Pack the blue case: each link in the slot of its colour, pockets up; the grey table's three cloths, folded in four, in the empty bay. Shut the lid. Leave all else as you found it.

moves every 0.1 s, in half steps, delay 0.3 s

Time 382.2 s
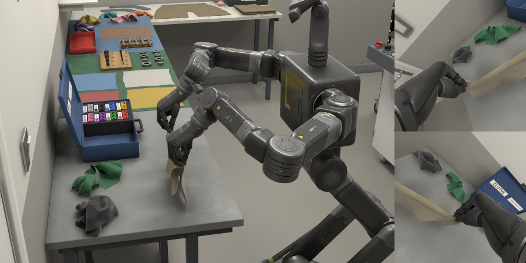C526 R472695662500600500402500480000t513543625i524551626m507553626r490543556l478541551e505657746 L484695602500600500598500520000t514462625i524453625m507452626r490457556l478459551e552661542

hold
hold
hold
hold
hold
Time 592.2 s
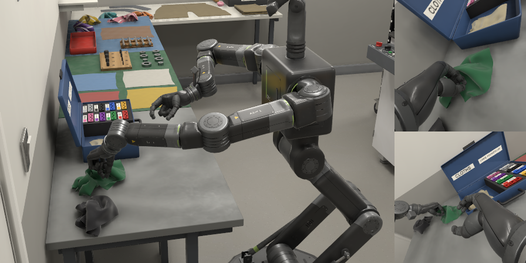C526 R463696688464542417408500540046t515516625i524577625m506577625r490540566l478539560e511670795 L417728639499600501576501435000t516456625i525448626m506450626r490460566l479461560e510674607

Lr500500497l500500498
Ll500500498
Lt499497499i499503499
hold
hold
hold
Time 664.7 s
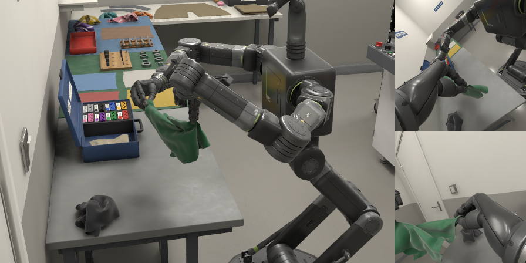C526 R456663638513538408415457470000t515540625i523550625m505546625r490543556l478542551e490659765 L494654593500598518503518402000t515463626i524451625m508448627r490457556l478458551e555651552

hold
hold
hold
hold
hold
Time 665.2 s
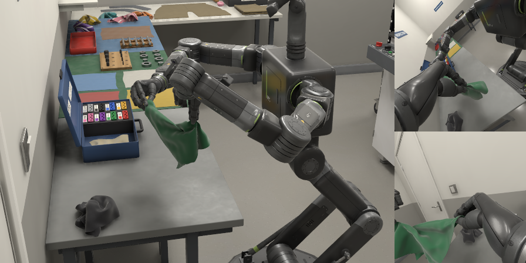C526 R456663638513538408415457470000t515540625i523550625m505546625r490543556l478542551e490659765 L494654593500598518503518402000t515463626i524451625m508448627r490457556l478458551e555651552

hold
hold
hold
hold
hold
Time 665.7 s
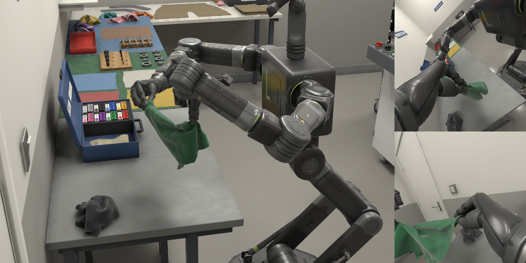C526 R456663638513538408415457470000t515540625i523550625m505546625r490543556l478542551e490659765 L494654593500598518503518402000t515463626i524451625m508448627r490457556l478458551e555651552

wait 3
R502496504502500502500m500491494 L500498504t503469488
R504496506504498504500t503524490 Lt503470488
R508492506508496508500t502523491i497487495m500491495 L498498504t503471489i497511496
R510492508512494511500m499491495 Lm497513493
R512490511515494513500t501522491 L500498504
R510492510515492513500i495488495 L500498504t502471490
R510490510514492511500m501494496 Li495511496
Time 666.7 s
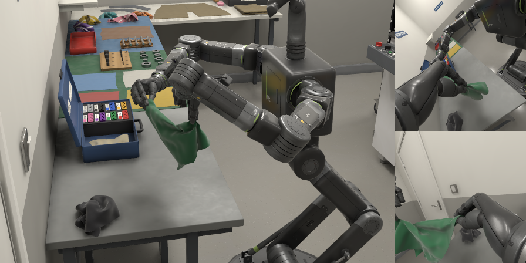C526 R456663638513542410417455467000t516541625i525550626m506546625r490543556l478542551e490656765 L493654593500598518503518402000t515463626i525451625m508448627r490457556l478458551e554651552

R510490510514494511500 L498498502t502472490
R512490511515494513500t502520492 Lt502471490m496514493
R512492511515494513500 L500498504t502470490
R510492508514492511500 L500500504
R510490508514492511500m498493496 L498500504m496515492
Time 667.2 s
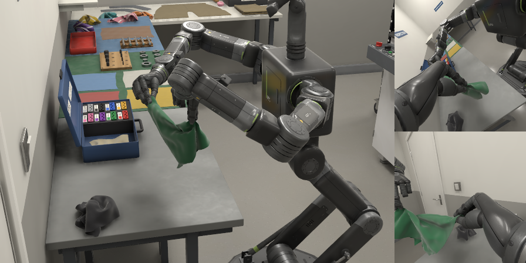C526 R458662641513554417425451456000t517542625i524551626m506545625r490543556l478542551e492643766 L493654593500598518503518402000t515463627i525451625m509448627r490457556l478458551e554651552

R510490508515494513500 L496500504
R512490511515494513500 L496500504
R512492511513492513500 L496500504
R510492510513492513500 L496498504
R510492508516494511500 L496498504
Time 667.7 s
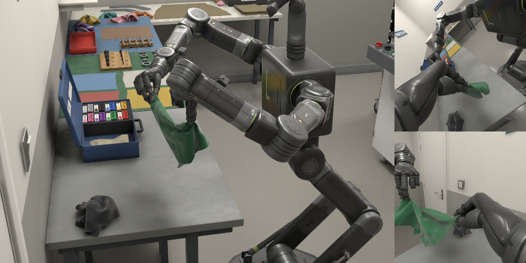C526 R460661643511566425433450445000t517542625i524551626m505544624r490543556l478542551e496630765 L492655593500598518503518402000t515463627i525451625m509448628r490457556l478458551e553651553

R512490509516494511500 L496500504
R512492509514494511500 L496500504
R512494511513492513500 L496500504
R511492513515492513500 L496500504
R511492513515494513500 L496500504
